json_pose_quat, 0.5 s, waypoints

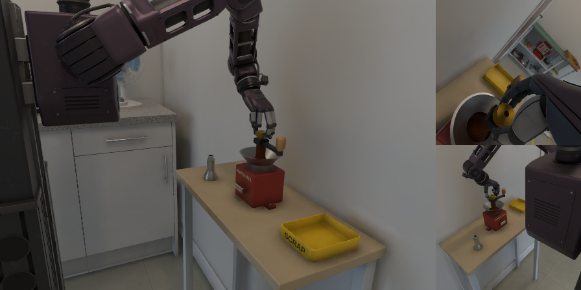R 477 -98 193, 0 0 -100, 5 -100 0, 39, tips 13 13 105, 20 65 106, 5 65 105, -8 33 55, -18 32 50. Base. Camera 42 -771 386, 40 87 -28, 91 -41 1
{"arm": {"position": [0.477, -0.098, 0.193], "rotation": [0.000, -1.000, -0.023, -0.002], "gripper": 0.039, "thumb": [0.013, 0.013, 0.105], "index": [0.020, 0.065, 0.106], "middle": [0.005, 0.065, 0.105], "ring": [-0.008, 0.033, 0.055], "little": [-0.018, 0.032, 0.050]}, "base": [0.000, 0.000, 0.000]}

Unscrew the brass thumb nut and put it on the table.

{"arm": {"rotation": [0.001, -1.000, -0.023, -0.001], "gripper": 0.026, "thumb": [0.013, 0.020, 0.105], "index": [0.020, 0.056, 0.106], "middle": [0.005, 0.058, 0.105], "little": [-0.018, 0.032, 0.051]}}
